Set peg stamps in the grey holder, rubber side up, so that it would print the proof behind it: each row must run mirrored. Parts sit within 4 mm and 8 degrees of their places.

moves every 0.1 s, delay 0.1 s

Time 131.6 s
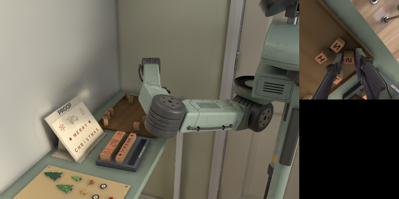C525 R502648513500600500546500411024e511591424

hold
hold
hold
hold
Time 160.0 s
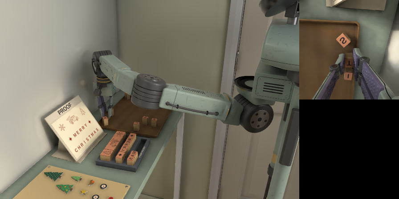C525 R453647536500600500404500528017e500588458

R501476500
R503476498
R507478496
R515486491
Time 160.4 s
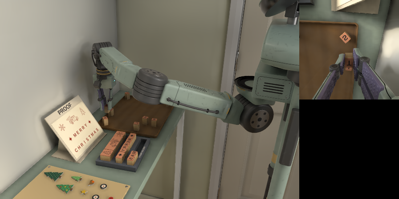C525 R454637535500600500404500528017e501583459

R523496487
R522508488
R517517491
R510524495
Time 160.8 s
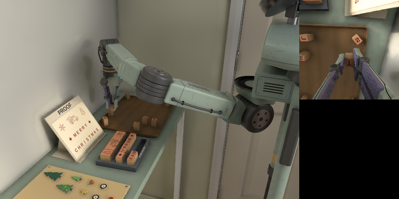C525 R462635531499600500404499528017e504580451

R503525498
R500520500
R500515500
R500509500
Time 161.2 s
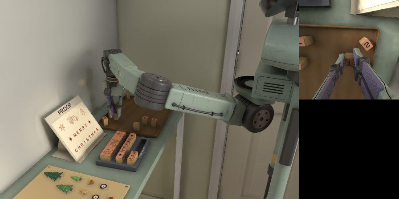C525 R465645529500600500404500528017e503584448

R500505500
hold
hold
R500500500
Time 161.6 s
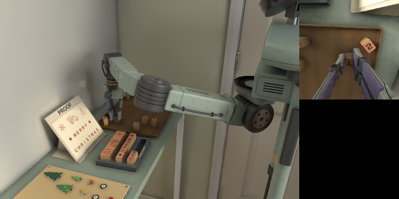C525 R465647530500600500404500528017e503585448

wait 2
R500500500500501500510
R500500500500500500507
R500500500500500500500
hold
